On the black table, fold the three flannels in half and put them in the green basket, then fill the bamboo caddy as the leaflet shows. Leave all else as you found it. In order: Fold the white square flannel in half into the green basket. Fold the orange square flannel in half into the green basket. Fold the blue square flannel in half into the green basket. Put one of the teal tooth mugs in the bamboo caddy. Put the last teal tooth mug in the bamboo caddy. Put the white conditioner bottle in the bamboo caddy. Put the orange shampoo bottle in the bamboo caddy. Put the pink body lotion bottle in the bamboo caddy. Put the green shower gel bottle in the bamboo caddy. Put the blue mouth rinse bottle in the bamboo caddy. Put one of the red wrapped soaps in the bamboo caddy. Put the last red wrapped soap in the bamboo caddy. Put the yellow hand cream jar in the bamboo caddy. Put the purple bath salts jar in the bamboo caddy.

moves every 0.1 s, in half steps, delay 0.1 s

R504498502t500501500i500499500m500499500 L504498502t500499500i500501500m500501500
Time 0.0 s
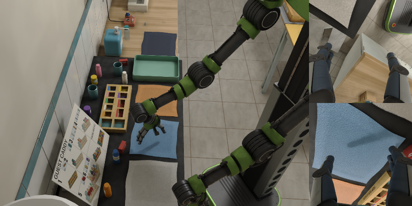C548 R503839495500600500410500457126t500425646i512574647m488574647e561753522 L551839395500600500590500543126t500575645i512426647m488426647e608753423

R500496496500502502500 L502498500498498502500
R496496490500504506500 L500498500498494504500
R492494480500508512500t500503501i500498501m500498501 L498500498496490506500t500497501i500502501m500502501
R490494476502512516500t500506502i500495501m500495501 L496500498494488508500t500499500i500501500m500501500
R489494470502516518500t500503501i500498501m500498501 L494500496492486512500t500497501i500502501m500502501
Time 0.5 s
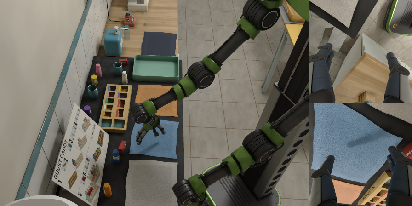C548 R502839493496600500408497460126t500427646i512572647m488572647e562753521 L550839395498600498589503546126t500573646i512428647m488428647e610754423

R485492464500518520500t500509503i500493502m500493502 L494500496492484514500t500491503i500507502m500507502
R485490458498520522500t500499500i500501500m500501500 L494500496492480514500t500498500i500501500m500501500
R485486452497522526500t500509502i500493502m500493502 L494500498492476514500t500489503i500509502m500509502
R485484448497526526500t500497497i500501498m500501498 L496498498490474516500t500502498i500500499m500500499
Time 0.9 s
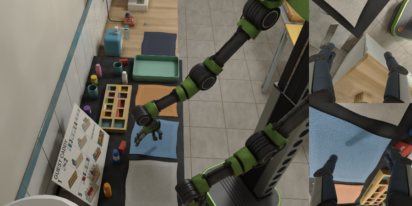C548 R499838487486599501406487469117t500433648i512567649m488567649e564754520 L549840394492599494584510553119t500567648i512432648m488432648e613758424

R487482442495530528500t500498497i500500498m500500498 L498496498490472518500t500500498i500501498m500501498
R489478438493534526500t500497497i500501498m500501498 L502494500492470518500t500502497i500500498m500500498
R495476436491536526500t500502499i500498499m500498499 L504492502494468518500t500498499i500502499m500502499
R501476436490536524500t500504500i500496500m500496500 L508490504496466516500t500496500i500504500m500504500
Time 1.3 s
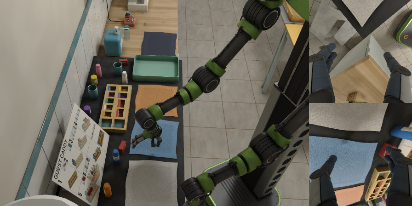C548 R496836477471596503405472485118t500432646i512567647m488567647e567756517 L547839393484598486573521565116t500567646i512434647m488434647e620763427

R507476438488536520500t500505500 L512490506496466516500t500491502i500507502m500507502
R511476438486538518500t500505500i500496500m500496500 L518490508498466514500t500497500i500503500m500503500
R515476438486538516500t500504500i500496500m500496500 L524490512498468514500t500493501i500505501m500505501
R523478440486538514500t500504500 L528490517500468512500t500486501i500511501m500511501
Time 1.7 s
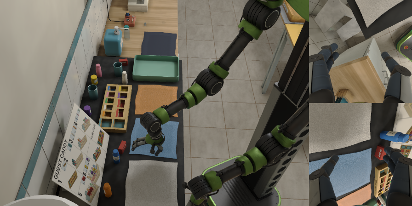C548 R496831466460591505409460508108t500438646i512563647m488563647e572758515 L549838394479596480556529578104t500560647i512440648m488440648e628768430

R527480441484538510500t500504500i500496500m500496500 L532490521502468510500t500498499i500502499m500502499
R533480443484538506500t500504500i500496500m500496500 L536492523504468508500t500500499i500501499m500501499
R537482443484538504500t500504500i500496500m500496500 L539492527506468508500t500502499i500498499m500498499
R543484445484538502500t500504500i500496500m500496500 L545492531508470506500t500489500i500507500m500507500
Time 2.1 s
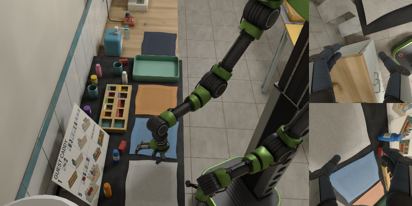C548 R501828454455589508418456535097t500443646i512557647m488557647e577759512 L554836397477594476536531588094t500555646i512444647m488444647e639774436

R549486445482538500500t500504500i500496500m500496500 L549492533508470504500t500498499i500503499m500503499
R555486447482538496500t500504500i500496500m500496500 L553494537510470502500t500498499i500503499m500503499
R559488447482538492500t500504500i500496500m500496500 L557494539510470500500t500500499
R563490449482538490500t500504500i500496500m500496500 L561494543512472498500t500490500i500507501m500507501
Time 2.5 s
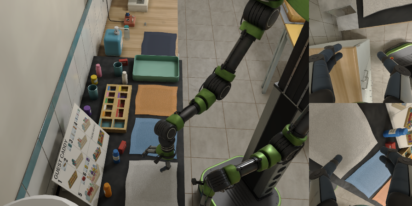C548 R509825445458590509428461558089t500447646i512553647m488553647e582761511 L563835403479595477518527595086t500551646i512448646m488448646e649777441

R567492451484538488500t500504500i500496500m500496500 L563494545512472496500t500496500i500504500m500504500
R573494451484536486500t500504500i500496500m500496500 L567494547514472496500t500488499i500511500m500511500
R575494451484536484500t500504500i500496500m500496500 L569492551516472494500t500501500i500503500m500503500
R579494452484534482500t500504500i500496500m500496500 L571492553516474494500t500497500i500502500m500502500
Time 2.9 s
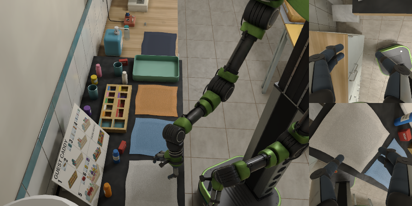C548 R519824437466594509439471574081t500451646i512549647m488549647e585762510 L572835409484597480504521598073t500544645i512454647m488454647e657779445

R581494456484534480500t500504500i500496500m500496500 L571490555516476492500t500502500i500502500m500502500
R581494458486532478500t500504500i500495500m500495500 L571490555516478492500
R577494462488530478500t500502500i500499500m500499500 L567488553516480490500t500499500i500501500m500501500
R571494465488526480500t500511499i500492500m500492500 L561488549514482490500t500497500i500501500m500501500
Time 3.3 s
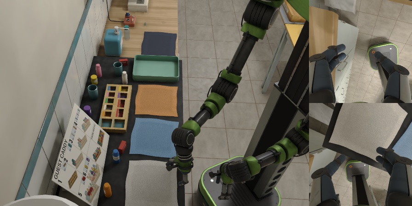C548 R535824427481598506455485588070t500456646i512544647m488544647e590764509 L586833420491599489488510599068t500543645i512458647m488458647e670780452

R567494469490524480500t500503500i500496500m500496500 L555488545512482490500t500491500i500505500m500505500
R561494473492520482500t500506499i500494499m500494499 L549488541510484492500t500498500i500502500m500502500
R554494477492518484500t500499501i500498500m500498500 L545488537510488494500t500492499i500508499m500508499
R548494481494514486500t500499500 L539488533510490494500t500502500i500502500m500502500
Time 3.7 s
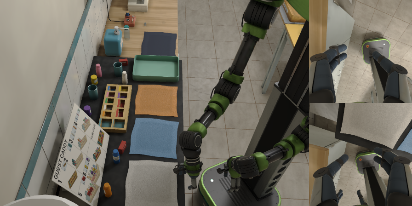C548 R546823422492600503467495594059t500463645i512539646m488539646e593765508 L596831427497600495478504598060t500537645i512460647m488460647e677779456

R540494485494512488500 L533490527508492494500
R528494489496508490500 L524492520506494496500
hold
hold
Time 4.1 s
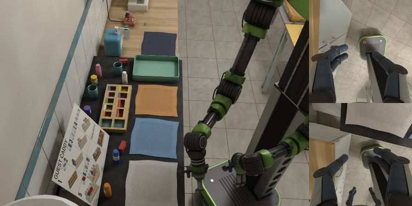C548 R553822419500600500473499596060t500461645i512538647m488538647e594766508 L601830431500600500474500597059t500539645i512462647m488462647e681779458

hold
hold
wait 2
R502498506 L504498504
hold
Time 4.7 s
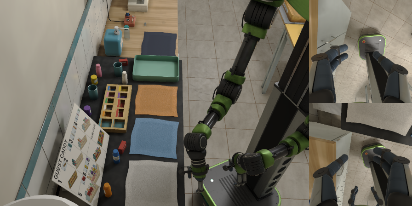C548 R553822418500600500473500596060t500461645i512538647m488538647e594766508 L601830432500600500474500597060t500539645i512462647m488462647e681779458

R502498504
hold
hold
B501500499
B506500495
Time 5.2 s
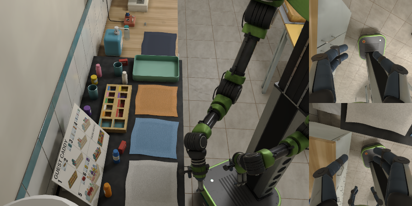C548 R553822419500600500473500596060t500461645i512538647m488538647e594766509 L601829432500600500474500597060t500539645i512462647m488462647e681779458

B516500488
B527500479
B537500472
B544500465
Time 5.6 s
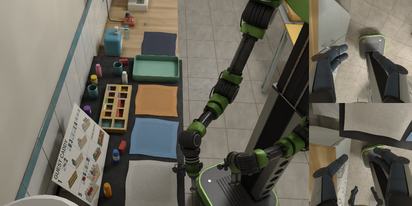C548 R543821421500600500477500597060t500461645i512538647m488538647e589766508 L592829432499600500478500598060t500539645i512462647m488462647e674779455

B550500461
B554500458
B555500457
B553500458
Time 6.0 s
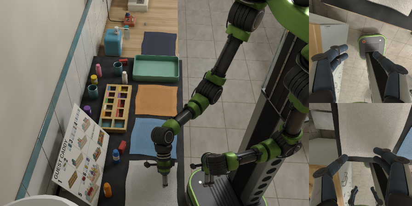C548 R513822426500600500489500599060t500461645i512538647m488538647e571766508 L562830431500600500490500599060t500539645i512462647m488462647e649779446

R505496505 B549499461
B544499465
B537500471
B527501478
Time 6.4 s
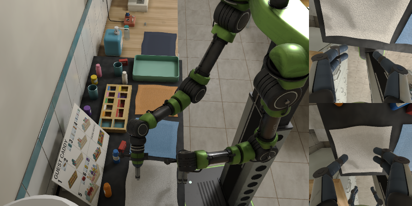C548 R483822436501600500501500600060t500461645i512538647m488538647e549766511 L534830435500600500502500600060t500539645i512462647m488462647e618779439

B517500486
L506498500
hold
hold
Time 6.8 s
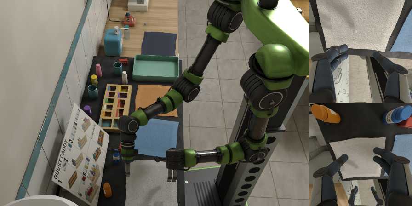C548 R478822439501600500503500600060t500461645i512538647m488538647e545766512 L528830437500600500504500600060t500539645i512462647m488462647e612779438

hold
hold
hold
hold
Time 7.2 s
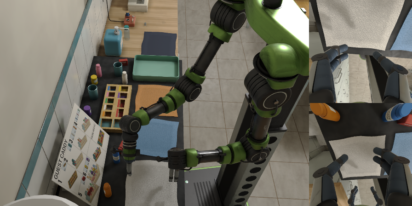C548 R478822439500600500503500600060t500461645i512538647m488538647e545766512 L528830437500600500504500600060t500539645i512462647m488462647e612779438

hold
hold
R505498503t500501500i500499500m500499500 L505498503
R504508501 L502506499
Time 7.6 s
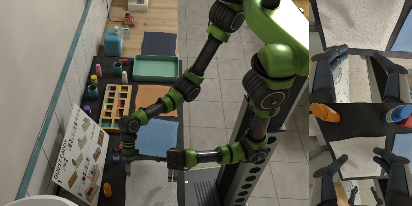C548 R478822439500600500503500600060t500461645i512538647m488538647e545766512 L528830437500600500504500600060t500539645i512462647m488462647e612779438

R502522499 L498514499t500499500i500501500m500501500
R503538497t500504500i500496500m500496500 L494526495t500496500i500503500m500503500
R505550494t500502500i500497500m500497500 L494532495t500497500
R508556493500502500500t500506499i500495499m500495499 L496536495t500494499i500505499m500505499
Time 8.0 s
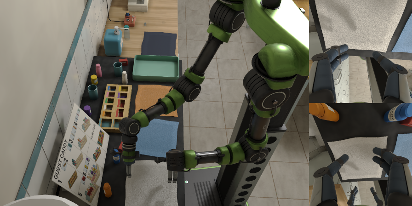C548 R479828438501600500503500600055t500464645i512535647m488535647e545765511 L527833436500600500504500600055t500536645i512464647m488464647e611779438

R508558493t500501500i500499500m500499500 L498536494t500498500i500502500m500502500
R509558495t500504500i500497500m500497500 L498538494t500496500i500503500m500503500
R509556495499502502500t500500501i500499500m500499500 L496538495t500500501i500500501m500500501
R507550496 L497532497
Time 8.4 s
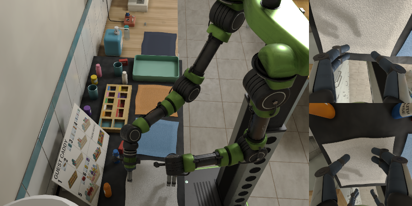C548 R480837437501600501504499600050t500467645i512533647m488533647e544765510 L527839435500600500504500600049t500533645i512467646m488467646e610779438

R507540496 L495524497
R504522499 L499514498
L500506500
R502500501
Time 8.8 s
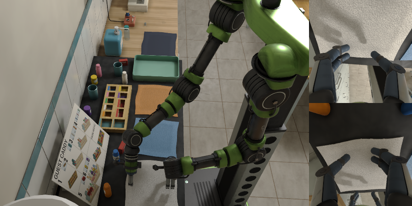C548 R480843436500600500505500600050t500466646i512532646m488532646e544764509 L526843434500600500504500600051t500534646i512466647m488466647e609779437

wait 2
R500504500 L502504499
R499510498 L504510499
R499516496 L503516497
R499520498 L505520496
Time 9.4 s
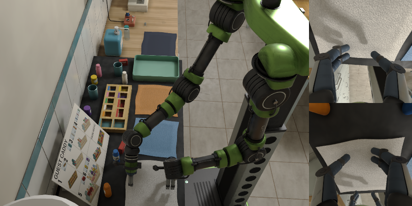C548 R480844435500600500505500600050t500466646i512532646m488532646e543763508 L526845434500600500504500600051t500534646i512466647m488466647e609779437

R499522498 L503522497
R500522500 L504522499
R502518499 L502520501
R502516501 L502518501
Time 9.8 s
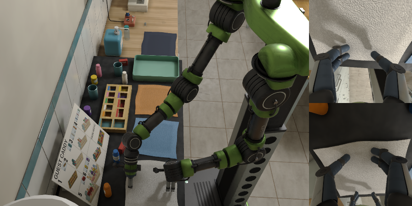C548 R480849435500600500505500600050t500466646i512532646m488532646e541761506 L527849433500600500504500600051t500534646i512466647m488466647e609779437

hold
R501504504
Lm500501500
Ri500501500 L501500502500502500500i500501499m500501499
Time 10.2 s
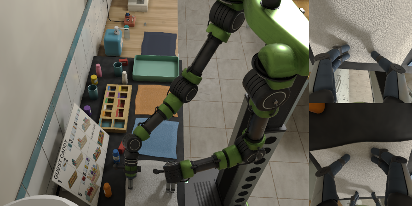C548 R480850435500600500505500600049t500466646i512532646m488532646e540760506 L527850433500600500504500600051t500534646i512467647m488466647e608779437

Rm500501500
hold
hold
R502502501i500502501 L503502503t500500499
R502504501t500501499i500501500 L503504503t500499499
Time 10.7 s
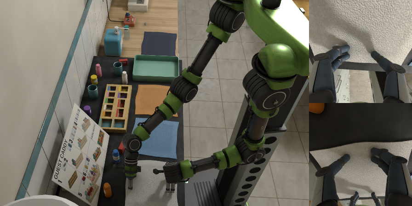C548 R480850435500600500505500600050t500466646i512532646m488533646e540760506 L527850433500600500505500600050t500534646i512467646m488467646e608779437

Rt500506499i500497500m500497500 Lt500494499i500504500m500504500
Rt500510498i500493499m500493499 L502504501t500488498i500509499m500508499
Rt500512498i500490499m500490499 Lt500482496i500514498m500514498
Rt500512497i500488498m500488498 Lt500482495i500516497m500516497
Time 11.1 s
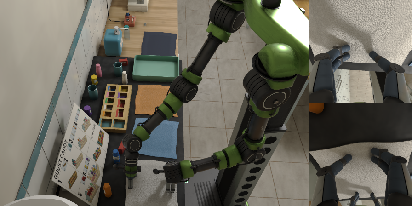C548 R480851435500600500505500600039t500474644i512531646m488529646e540760505 L527851433500600500505500600036t500524644i512471646m488471646e608779437

Lt500489497m500513498
Rt500503499i500492499m500494499 Lt500496500i500507499m500507499
Rt500498501i500497500m500499500 Lt500503502i500500501m500501501
Rt500493502i500502501m500503501 Lt500510504i500494502m500495502
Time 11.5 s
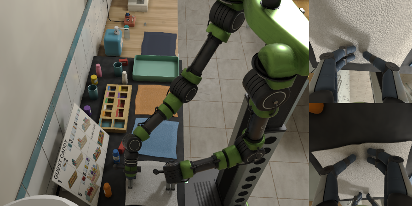C548 R480851435500600500505500600025t500481642i512524645m488522645e540760505 L527851433500600500505500600016t500514642i512482644m488480644e608779437

Rt500491503i500504501m500505502 Lt500514504i500491502m500492502
Rt500491503m500506502 Lt500512503i500491502m500492502
Rt500493502i500505501 Lt500510502i500491502m500491502
Rt500495501m500506501 Lt500509502i500492502m500491502
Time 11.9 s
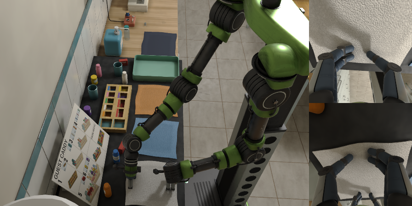C548 R480851435499600500505500600035t500473645i512525646m488524646e540760505 L527851433500600500505500600029t500523644i512476645m488478645e608779437

Lt500510502i500492502m500490502
Rt500497500i500505501m500506501 Lt500510501i500492502
Ri500505502 Lt500511501m500491502
Rt500499500i500503501m500503501 Lt500509501i500494501m500493502
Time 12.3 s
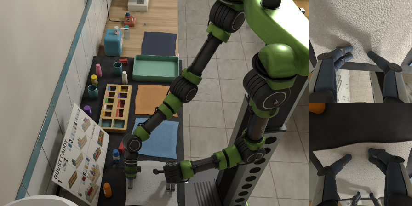C548 R480851434499600500505500600041t500470646i512527646m488527646e540760505 L527851433500600500505500600040t500530645i512474647m488473646e608779437

Rt500507499i500497500m500496500 Lt500502500i500497501m500496501
Rt500515496i500491498m500490498 Lt500491498i500505499m500504499
Rt500520493i500486496m500485496 Lt500483495i500511497m500510497
Rt500514496i500488497m500487497 Lt500478493i500516495m500515496
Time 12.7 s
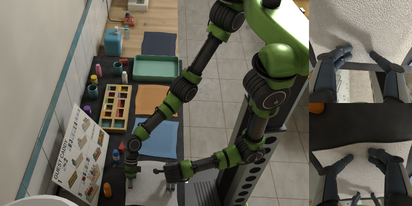C548 R480851435500600500505500600023t500482642i512522645m488521645e540760505 L527851433500600500505500600033t500524644i512475646m488474646e608779437

Rt500505500i500493499m500493499 Lt500485495i500514496
Rt500498503i500498501m500499501 Lt500495500i500506499m500508499
Ri500500501 Lt500501502i500501501m500502501
Rt500495502i500502501m500502501 Lt500505503i500497502m500498502
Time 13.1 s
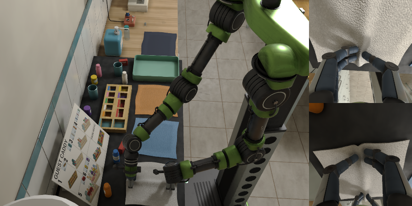C548 R480851435500600500505500600012t500486642i512516645m488515645e540760505 L527851433500600500505500600009t500512640i512487643m488485643e608779437

Rt500492502i500505501m500506501 Lt500509504i500493503m500494502
Rt500490502i500508502m500509502 Lt500512504i500490503m500491502
Rt500491502i500508502m500509502 Li500490502m500491502
Rt500492502i500508502m500508502 Lt500509502i500490502m500490502
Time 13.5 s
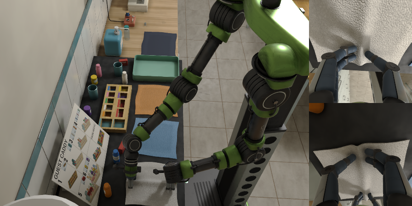C548 R480851435500600500505500600023t500480644i512519645m488519645e540760505 L527851433500600500505500600021t500520644i512482645m488482645e608779437

Rt500493502i500508502m500507502 Lt500507501i500491502m500491502
Rt500494501m500506501 Lt500507501i500492502m500492502
Rt500498501i500503501m500502501 Lt500502500i500496501m500496501
Rt500501500i500501500m500501500 Lt500495499i500502500m500501500
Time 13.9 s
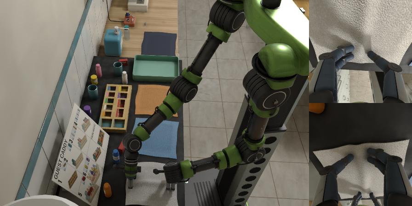C548 R480851435500600500505500600032t500475645i512523646m488524646e540760505 L527851433500600500505500600032t500526645i512477646m488477646e608779437

Rt500505498i500497499m500496499 Lt500489497i500507498m500506499
Rt500510497i500494498m500493498 Lt500483495i500511497m500511497
Rt500514495i500490497m500489497 Lt500483494i500514496m500513496
Rt500519493i500484495m500484495 Lt500487495i500512496m500513496
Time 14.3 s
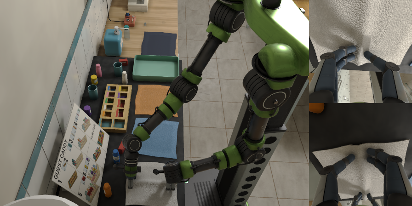C548 R480851435500600500505500600024t500480644i512522646m488521646e540760505 L527851433500600500505500600014t500513642i512483644m488482645e608779437

Rt500516494i500485496m500486496 Lt500496499i500506499m500507499
Ri500489497m500489497 Lt500501502i500501501m500502501
Rt500504500i500494500m500495500 Lt500503503i500499502m500499502
Rt500503500i500495500m500496500 Li500500501m500500501
Rt500502501i500496500m500498500 Li500500501
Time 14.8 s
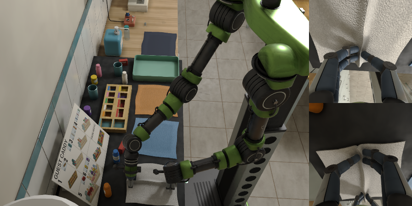C548 R480851435500600500505500600003t500491641i512512644m488511644e540760505 L527851433500600500505500600005t500510642i512488644m488488644e608779437

Rt500504499i500495499m500496499 Lt500499500i500501500m500501500
Rt500502500i500496499m500497500
Rt500510496i500490496m500491497 Lt500493497i500506498m500506498
Rt500519490i500482492m500483493 Lt500483492i500514495m500514495
Rt500522488i500480491m500481491 Lt500478487i500519491m500519492
Ri500480491 Lt500478487i500519491
Rt500521488m500481491 Lm500518491
Ri500479491
hold
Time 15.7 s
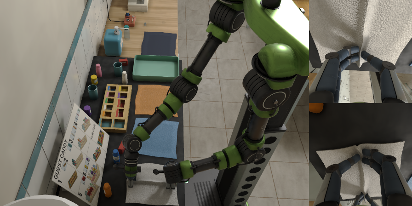C548 R480851435500600500505500600001t500492642i512511645m488509645e540760505 L527851433500600500505500600001t500508642i512490644m488491644e608779437

Lm500518492
Rt500522487i500479490
hold
Li500519491
hold
R502496501 L501496502
R502490501 L501490502
R502482501 L501482502
R501474502 L503476503
R501468502 L503470503
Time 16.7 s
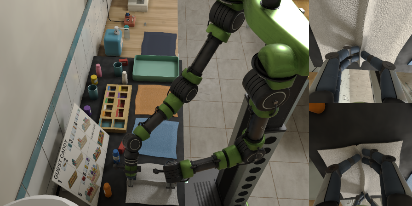C548 R480849435500600500505500600001t500492642i512511645m488509645e541761506 L527849433500600500505500600001t500508642i512490644m488491644e608779437

R501464504 L502464501
R503460503 L501460502
R501454502 L501456502
R502450501 L501452502
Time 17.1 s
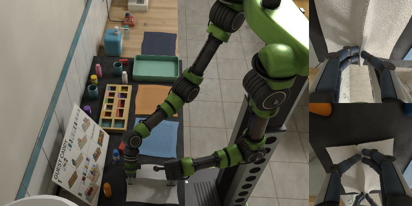C548 R480842435500600500505500600001t500492642i512511645m488509645e543763508 L527842433500600500505500600000t500508642i512490644m488491644e609779438

R503448503 L502448501
R501448504 L502446501
R501446504 L501446502
R500444506 L500446506
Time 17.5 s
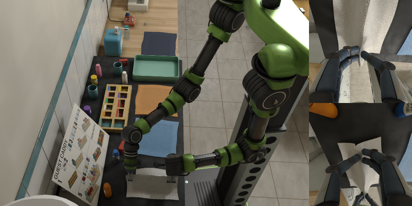C548 R480833435500600500505500600001t500492642i512511645m488509645e545765510 L527833433500600500505500600000t500508642i512490644m488491644e610779438

R500442513 L499442511
R499442517 L497442518
R499444523 L497446524
R497452526 L498454528
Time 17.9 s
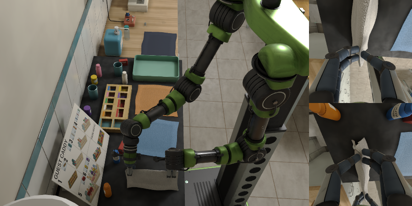C548 R479824437499600500505500600001t500492642i512511645m488509645e546766512 L526824435500600500505500600000t500508642i512490644m488491644e609779437

R496464530 L498464530
R497474532 L499474532
R498480536 L498480536
R499482538 L499484538
